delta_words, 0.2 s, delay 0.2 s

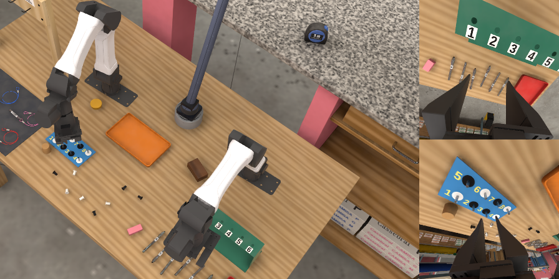R -307 1478 902, 12 93 -35, 97 -3 25, 26. L 112 1414 560, 2 100 2, 86 -1 -51, 75. Camera 1534, 9 84 53, 99 -10 0

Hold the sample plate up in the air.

R left 27 down 3 away 7 tipaway 0
